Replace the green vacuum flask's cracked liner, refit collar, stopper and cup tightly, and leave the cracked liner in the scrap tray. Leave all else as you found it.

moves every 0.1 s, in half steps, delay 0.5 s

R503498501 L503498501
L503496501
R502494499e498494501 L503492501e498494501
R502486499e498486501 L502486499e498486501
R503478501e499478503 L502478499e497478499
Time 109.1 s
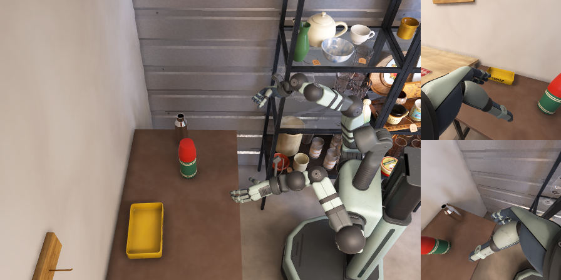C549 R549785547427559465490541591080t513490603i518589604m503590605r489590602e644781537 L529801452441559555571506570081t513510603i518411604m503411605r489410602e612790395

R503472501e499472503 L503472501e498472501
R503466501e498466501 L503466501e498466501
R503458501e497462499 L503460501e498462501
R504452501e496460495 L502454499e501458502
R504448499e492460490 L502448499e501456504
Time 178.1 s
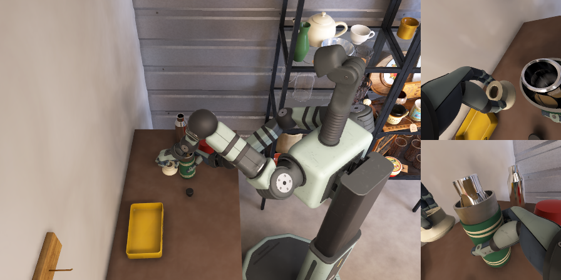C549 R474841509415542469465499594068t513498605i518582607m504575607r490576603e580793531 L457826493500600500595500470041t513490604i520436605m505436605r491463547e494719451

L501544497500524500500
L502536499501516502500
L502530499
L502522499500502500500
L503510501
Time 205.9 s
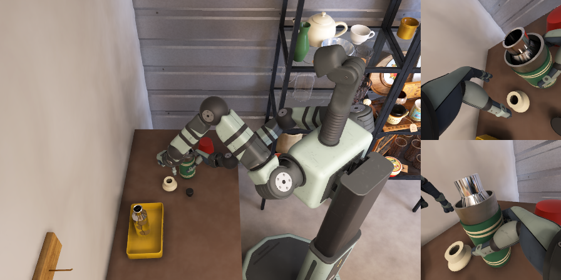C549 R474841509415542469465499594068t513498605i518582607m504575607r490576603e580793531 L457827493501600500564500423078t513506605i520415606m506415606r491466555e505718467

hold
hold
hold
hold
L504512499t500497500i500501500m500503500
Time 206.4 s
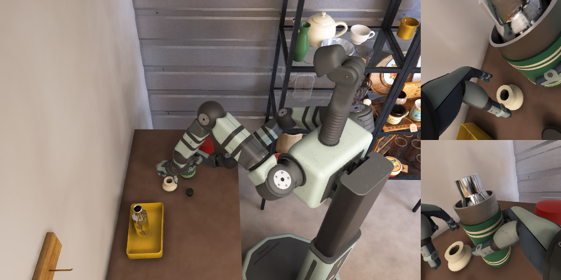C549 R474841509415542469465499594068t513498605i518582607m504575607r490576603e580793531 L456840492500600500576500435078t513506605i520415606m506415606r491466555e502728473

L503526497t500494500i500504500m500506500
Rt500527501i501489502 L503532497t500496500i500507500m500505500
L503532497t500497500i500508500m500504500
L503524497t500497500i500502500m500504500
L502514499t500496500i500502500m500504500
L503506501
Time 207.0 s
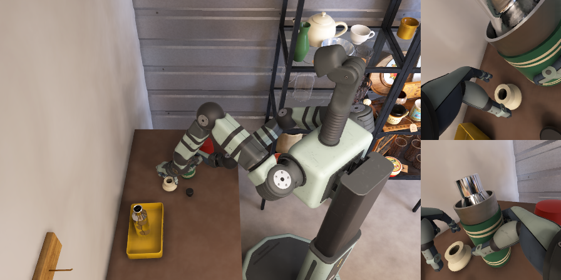C549 R474841509415542469465499594068t513498605i518582607m504575607r490576603e580793531 L456842492500600500576500435075t513504605i520416606m506417606r491466555e502729473

Li500500499
Lt500491500i500503500m500505499r500500498
Lt500499500i500500499m500501500r501500500
Lt500498500i500501500m500502500r501500500
L502498499m500501500r500500501
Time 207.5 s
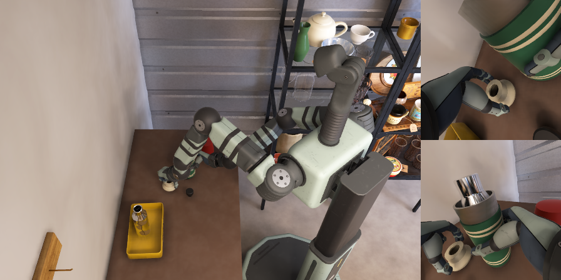C549 R474841509415542469465499594068t513498605i518582607m504575607r490576603e580793531 L456849491500600500576500435062t513498605i520423606m506424606r491466555e499736474

Lt500497500i500504500m500505500
Li500505500m500505500
Li500505500m500505500
Lt500497500i500505500m500505500
Li500505500m500505500
Lt500497500i500505500m500505500
Lt500497500i500505500m500503500
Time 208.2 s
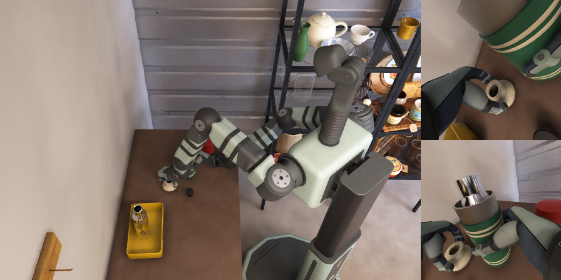C549 R474841509415542469465499594068t513498605i518582607m504575607r490576603e580793531 L456849491500600500576500435054t513493605i520426605m505428605r492466555e499736474

Lt500501500i500505500m500500499
Lt500499500i500501500m500502500
Lt500489498i500504499m500506498r500500499
Lt501479497i499507499m500510498r500500497
Lt502476495i499510498m499511497
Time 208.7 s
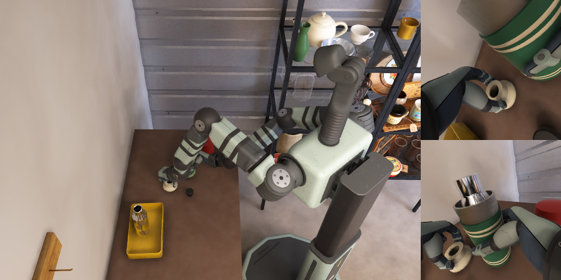C549 R474841509415542469465499594068t513498605i518582607m504575607r490576603e580793531 L456849491500600500576500435043t513490605i520435605m505436606r492466555e499736474

L502496499
L502478499500498500500t502476495i499513498m500514496r500500498
L504456501500496500500t501477495r500500498
L505434502500490500500r500500498e531448504
L507420502500480500500
L508414506498472501500m499513496r500500498
L511412507498466501500
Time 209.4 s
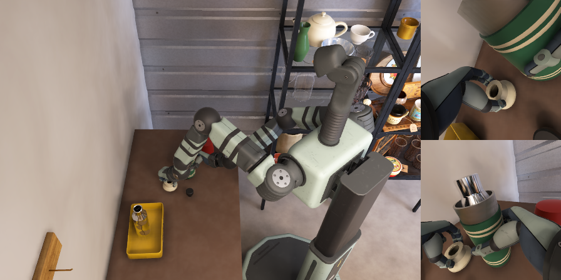C549 R474841509415542469465499594068t513498605i518582607m504575607r490576603e580793531 L456847491500600500576500435039t513488604i520436605m505437605r492466552e500735473

L514414510500464500500
L518414515500464500500r500499498
L526416521500464500500
L532420525500464500500e565458493
L539430533498464501500e550464485
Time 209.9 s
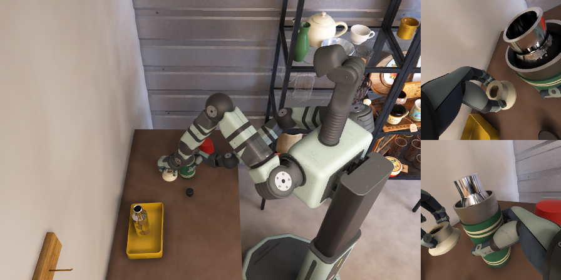C549 R474841509415542469465499594068t513498605i518582607m504575607r490576603e580793531 L457826493500600500588500453039t513489605i520437605m505438605r492466549e513717474

L543442540498464501500r500499499e535476486
L550466547500464500500e521492499
L552490546500466500500e507508515
L536520530500474500500e494522527
L517538513500484500500e482530527
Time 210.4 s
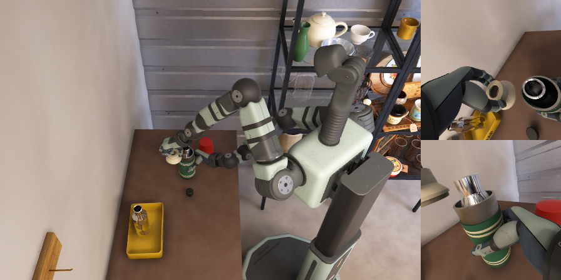C549 R474841509415542469465499594068t513498605i518582607m504575607r490576603e580793531 L465805499500600500599500486039t513489605i520437605m505438605r492465547e531703472

L506536504500492500500e474526517
L502524499e477518508
L501512497
L504504499
L502500499
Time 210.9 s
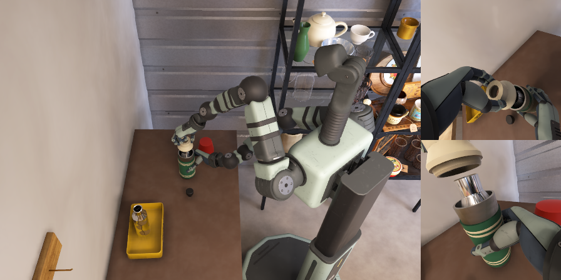C549 R474841509415542469465499594068t513498605i518582607m504575607r490576603e580793531 L474803508500600500599500512039t513489605i520437605m505438605r492464547e534704474

hold
hold
hold
L502504499500498500500
L502508499500494500500
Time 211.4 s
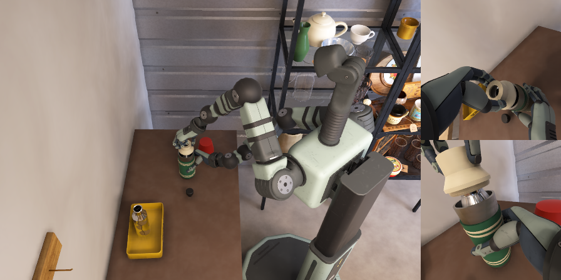C549 R474841509415542469465499594068t513498605i518582607m504575607r490576603e580793531 L474808509500600500599500514039t513489605i520437605m505438605r492464547e530708476

L502508499500486500500
L502506499500476500500
L504504499500470500500
L504504499500466500500
L502504499500466500500
L502506499500470500500
L502504499500478500500
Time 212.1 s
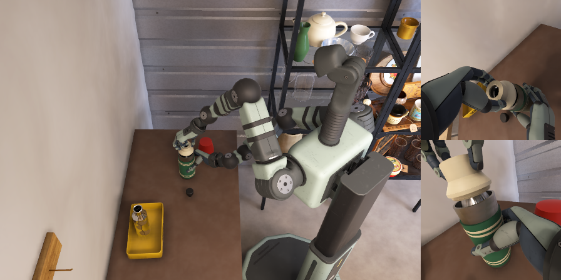C549 R474841509415542469465499594068t513498605i518582607m504575607r490576603e580793531 L474810509500600500598500519039t513489605i520437605m505438605r492464547e530709478

L502504499
L502504499500522500500
L502504499500556500500
L501504497500584500500
L502504499500602500500
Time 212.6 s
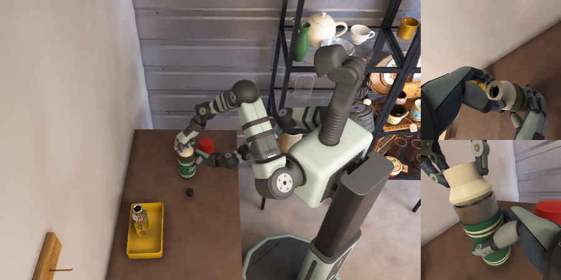C549 R474841509415542469465499594068t513498605i518582607m504575607r490576603e580793531 L474811509500600500588500548039t512489605i520437605m505438605r492464547e529714482

Rt500527501i499490502 L504504499499608498500
L504504499499610498500
L504502499502608499500
L505502496502602499500
L505502496500602500500
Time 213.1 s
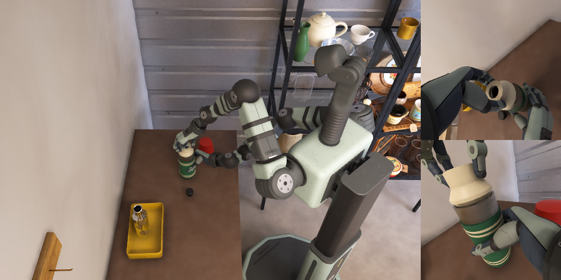C549 R474841509415542469465499594068t513498605i518582607m504575607r490576603e580793531 L474812509500600500600500507039t513489604i520437605m505438605r492464547e528708476

L506502498500608500500
L504502499502610499500
L504502499502612499500
L504502499500612500500
L504502499500610500500
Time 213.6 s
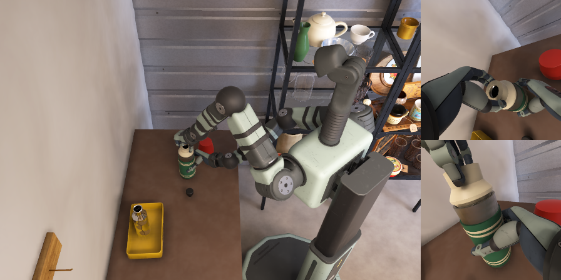C549 R474841509415542469465499594068t513498605i518582607m504575607r490576603e580793531 L474812509500600500562499421039t513489604i520437605m505438605r492464547e510705457

L504502499502610499500
L504502499502610499500
L504502499503610501500
L504502499503610501500
L504502499500610500500t500476495i498512497m501512496
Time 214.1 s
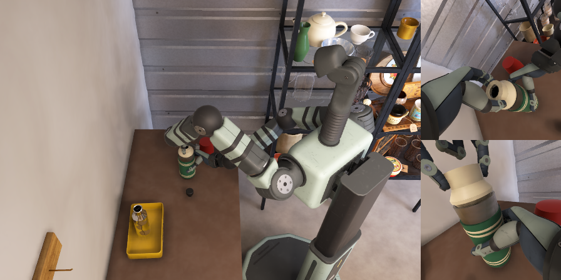C549 R474841509415542469465499594068t513498605i518582607m504575607r490576603e580793531 L475812509500600499464499407039t513489604i520437605m505438605r492464547e496717453

L501502497500610500500e496590539
L501502497503608501500
L506504498502608499500e532530557
L506504498500596500500e537504553
L504502499500580500500e536492545
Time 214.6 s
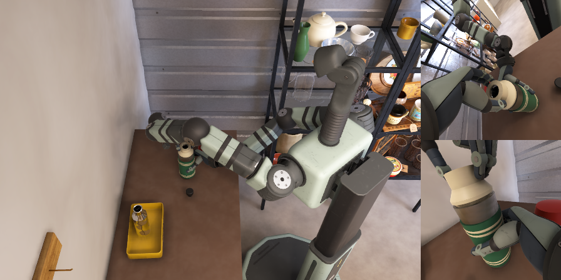C549 R474841509415542469465499594068t513498605i518582607m504575607r490576603e580793531 L475812509500600500401500483039t514489604i520437605m505438605r492464547e489741461

L502502499500548500500
L504502499500520500500
hold
Rt498527501
L503502501502500499500t500479496i498511498m500510497
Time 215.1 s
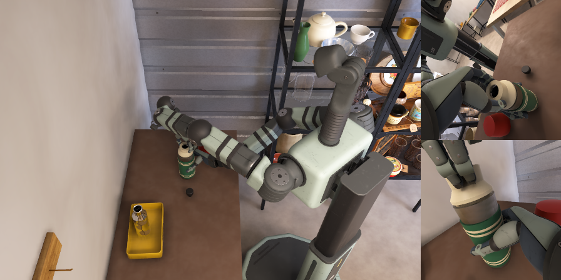C549 R474841509415542469465499594068t514498605i518582607m504575607r490576603e580793531 L475812509500600500429500570039t513489604i520437605m506438605r492464547e496746474

L504502501502498499500t500491499i499504499m500504499e503498503
L504502499502496499500t500501500i501500500m500501500
L504502499502496499500i500499500m500499500
L503502501500494500500t500501500
L503502501500476500500t500501500i499499500
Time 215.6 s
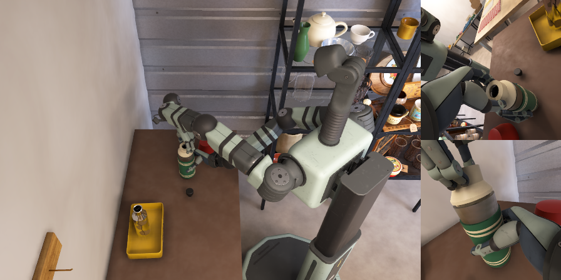C549 R474841509415542469466499594068t514498605i518582607m504575607r490576603e580793531 L475812509500600499440501580039t513489604i520437605m506438605r492464547e497746475

L502500499501452502500t500502500i500498500m500499500
L502498499501426502500t500505500i500494500m500493500r500501502
L502496499502404499500t500506500i500491500m500489500r500501504
L502496499502394499500t500504500i500493500r500502505
L502496499500394500500i500497500m500496500r500502505
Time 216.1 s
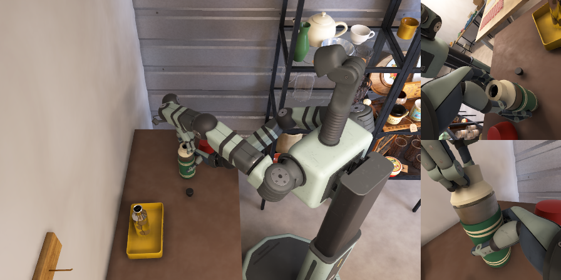C549 R474841509415542469465499594068t513498605i518582607m504575607r490576603e580793531 L475813509501600499432501573044t513491604i520434605m506435605r492464547e497745474

L502496499500394500500r500501505
L504498499500394500500t500499500m500501500e490444427
L504498499500394500500
L502498499501392502500
L502498499501392502500e512456447
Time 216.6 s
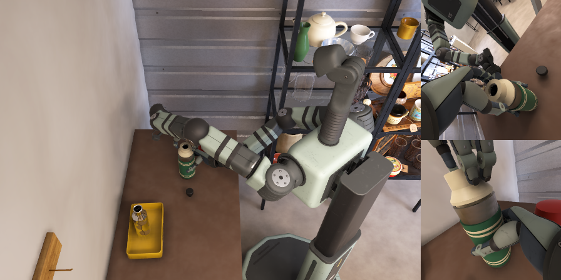C549 R474841509415542469465499594068t513498605i518582607m504575607r490576603e580793531 L474813509500600500400500494059t513496604i520426605m506424605r492466552e490735460

L502498499500394500500
L503498501500394500500
L503498501501394502500
L502498499501396502500
L502498499500396500500
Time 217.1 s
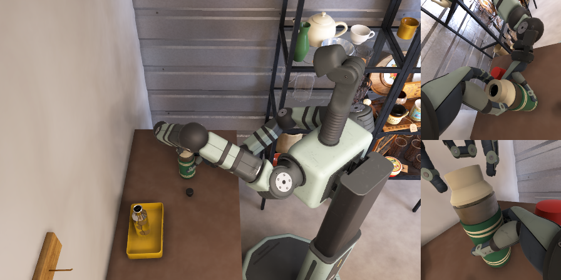C549 R474841509415542469465499594068t513498605i518582607m504575607r490576603e580793531 L474813509500600500446500416058t513496604i520426605m506425605r492467555e489723444

L503498501500398500500
L503498501501402502500
L503500501501400502500
Rt498527501i501489502m499488498 L503500501500394500500
L503498501500392500500e542530591
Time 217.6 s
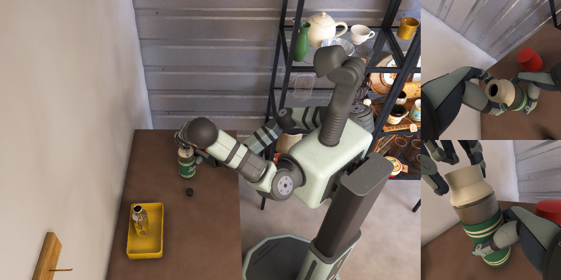C549 R474841509415542469465499594068t513498605i518582607m504575607r490576603e580793531 L474813508501600499542499409058t513495604i520426605m506425605r492467555e496712439

L502500499500390500500
L503500497500400500500
L504500499500420500500
L504500501500450500500
L504500499500476500500
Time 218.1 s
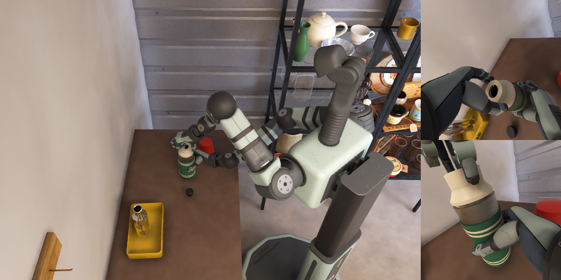C549 R474841509415542469465499594068t513498605i518582607m503575607r490576603e580793531 L474812509500600500600500494058t513495604i520426605m506425605r492467555e512711467

L501498497
hold
hold
hold
hold
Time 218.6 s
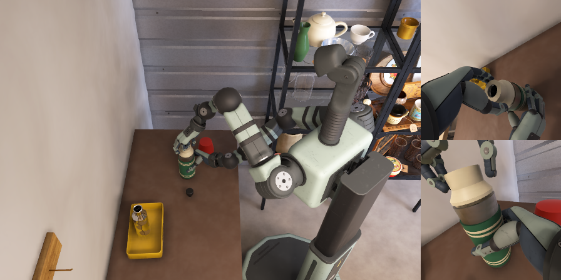C549 R474841509415542469465499594068t513498605i518582607m503575607r490576603e580793531 L475813509500600500585500553058t513495604i520426605m506425605r492467555e516719478

L501500497
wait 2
L502498499
hold
Lt500498500i500502500m500502500
Lt500495500i500505500m500505500
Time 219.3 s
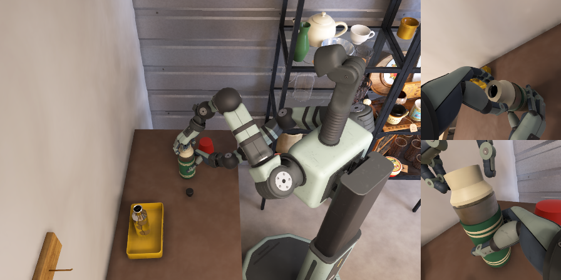C549 R474841509415542469465499594068t513498605i518582607m503575607r490576603e580793531 L474813509500600500585500553058t513495604i520426605m506425605r492467555e516719478

Li500505500
Lt500495500i500505500m500505500
Lt500496500i500505500m500505500
Lt500496500i500505500m500505500
Lt500501500i500505500m500505500
Li500505500m500505500
Lt500497500i500501500m500501500
Rt500527501 Lt500487499i500503500m500503499r500499499
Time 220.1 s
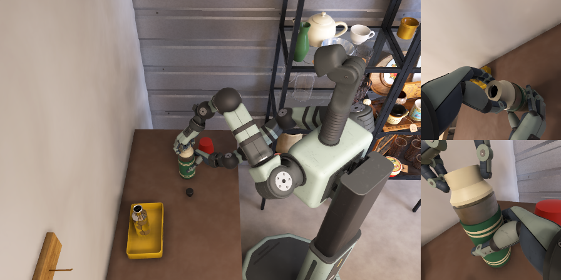C549 R474841509415542469465499594068t513498605i518582607m503575607r490576603e580793531 L474813509500600500585500553047t513491604i520432605m506431605r492467555e516719478

Lt501479497i499507499m499506498r500500497
Lt501478496i499509498m499509497
L502498499500506500500t501479496i499511498m500511497r500500498
L501498497500528500500i499512498r500500498
L501498497501556502500t501479496i499511498r500500498
L501498497501582502500r500500498
L502498499500600500500
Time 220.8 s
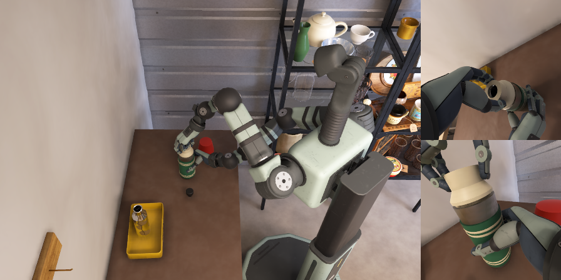C549 R474841509415542469465499594068t513498605i518582607m503575607r490576603e580793531 L474813509500600500585500553040t513488604i520436605m505435605r492466553e516719478

L500498500500606500500r500499498
L500498500500606500500
L502498499500602500500
L502498499503600501500r500499498
L500498500502600499500
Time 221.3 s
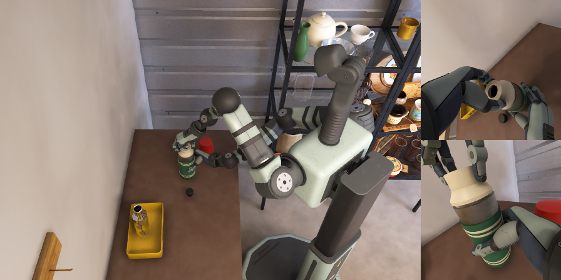C549 R474841509415542469465499594068t513498605i518582607m503575607r490576603e580793531 L474813509500600500600500496040t513488605i520436605m506436605r492466550e512711468

L500498500500602500500
L500498500501606502500
L503498501500608500500
L503498501500608500500
L500498500502608499500
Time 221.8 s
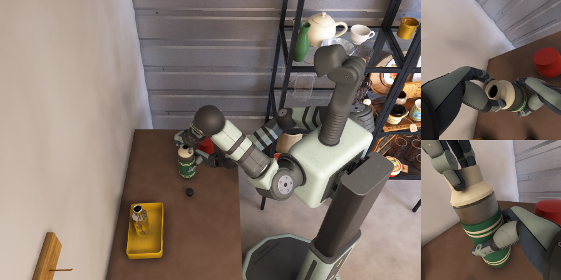C549 R474841509415542469465499594068t513498605i518582607m503575607r490576603e580793531 L474813509500600500561500421040t513488605i520436605m506436605r492465548e501709448

L500498500502608499500
L502498499500608500500
L504498501500608500500
L504498501500608500500
L504500499501608502500
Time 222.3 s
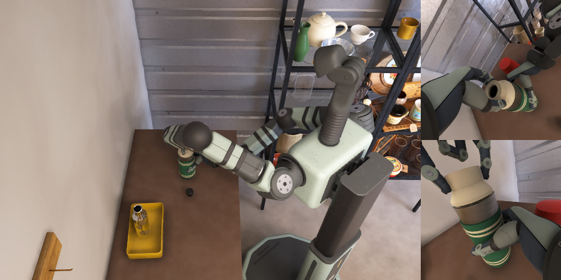C549 R474841509415542469465499594068t513498605i518582607m503575607r490576603e580793531 L474813509500600500456500410040t513488605i520436605m506436605r492464547e491720442

L504500499501606502500
Rt497527501i499489502m500488498 L504500499500608500500
L504500499500608500500
L506500498499594503500
L506500498499578503500e531512542
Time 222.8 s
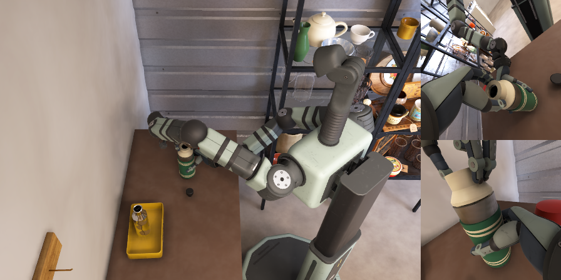C549 R474841509415542469465500594068t514498605i518582607m503575607r490575603e580793531 L474813509500600500400500492040t513488605i520436605m506436605r492464547e490736460

L504500499500548500500
hold
hold
hold
Lt500481496i499510498m499509498r500499500
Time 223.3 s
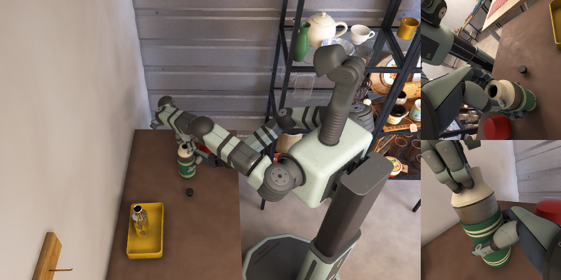C549 R474841509415542469465500594068t513498605i518582607m503575607r490576603e580793531 L474813509500600500429500571040t513488605i520436605m506436605r492464547e495745472

L504500499500496500500t500491499i499504499m500504499
L504500499500494500500t501500500i500499500m501500500r500501500
L502498499501490502500t501501500m501500500r500501500
L502498499501474502500m500499500
L502498499500452500500t500501500i500499500
